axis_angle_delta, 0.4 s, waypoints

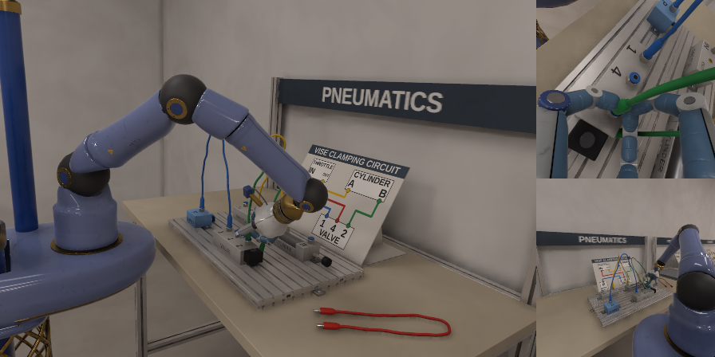R 414 -160 86, -13 78 -61, 99 16 0, 8, tips 0 -16 131, 9 7 129, -4 8 129. Base. Camera -83 -972 461, 55 81 -23, 83 -55 6

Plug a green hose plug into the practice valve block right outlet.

position: 0.1 -0.2 -1.1; rotation: -1.00 -0.01 0.01 0.6; gripper: 0.0; thumb: 0.0 1.7 -1.1; index: -1.8 -1.2 -1.5; middle: 1.2 -1.3 -1.5
base: 0.0 0.0 0.0
